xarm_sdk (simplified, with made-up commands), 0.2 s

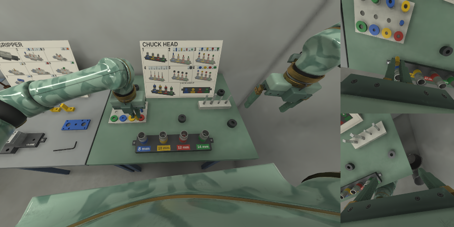R 322 -377 216, 0 -1 -100, -28 -96 1, 110. L 396 105 136, 0 1 -100, -8 -100 -1, 13. Base. Camera 122 -9 542, 54 -7 -84, -12 -99 0
right.set_servo_cartesian([322.2, -377.3, 216.2, 179.3, -0.3, -16.4])
right.set_gripper_position(850)
left.set_servo_cartesian([396.4, 104.7, 135.6, -179.6, -0.1, -4.6])
left.set_gripper_position(99)
base.move(0.0, 0.0, 0.0)

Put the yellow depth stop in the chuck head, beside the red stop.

right.set_servo_cartesian([322.2, -377.5, 216.1, 179.3, -0.3, -16.4])
left.set_servo_cartesian([362.3, 61.5, 143.2, -179.8, 0.2, -4.7])
left.set_gripper_position(60)
